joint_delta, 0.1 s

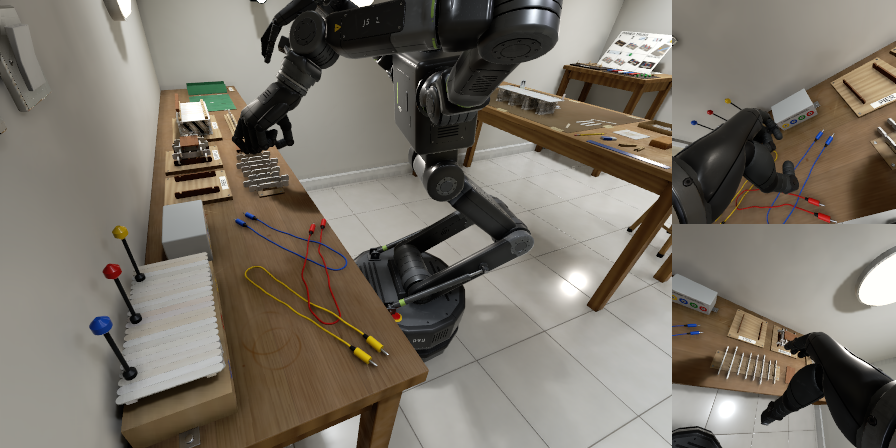R joints 134 7 -80 92 -91 100 -95, 431 70 322, 0 0 -100, 100 0 0, 96, tips 15 -12 123, 21 106 124, 4 106 125, -13 107 122, -28 104 102. L joints -1 124 16 115 93 -56 67, 478 362 191, 0 -12 -99, -92 -39 5, 23, tips 17 -19 107, 17 -71 108, 6 -44 74, -10 -40 67, -21 -39 60. Torso joints 185. Base. Camera 395 989 450, -8 -82 -57, -100 8 2

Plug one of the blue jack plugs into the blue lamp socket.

L369553515475431565682488t501490500i501505500m500500500r500500500l500500500 B500500500
